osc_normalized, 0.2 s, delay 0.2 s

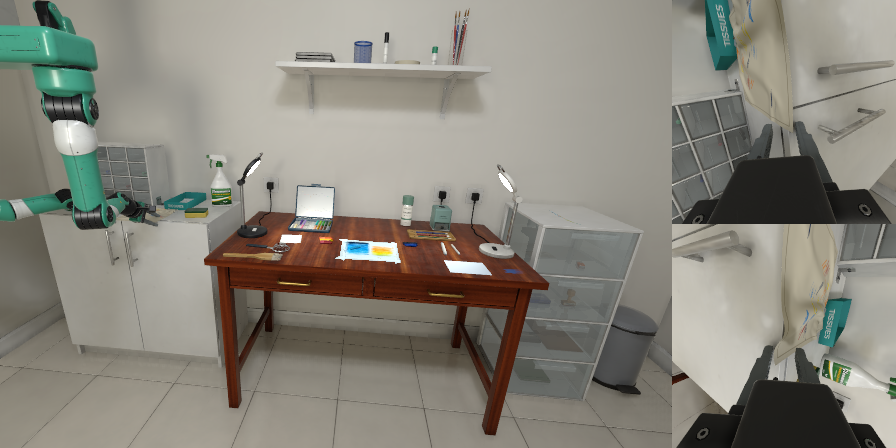R 421 -107 59, 84 -1 -54, 54 0 84, 31. L 422 90 61, 84 0 -54, -54 0 -84, 31. Base. Camera -878 -999 517, 95 7 -31, 8 -100 4

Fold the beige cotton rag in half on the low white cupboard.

[0.007, 0.003, -0.001, 0.000, 0.000, 0.000, 0.46, 0.000, 0.000, 0.005, 0.000, 0.000, 0.000, 0.45, 0.000, 0.000, 0.000]
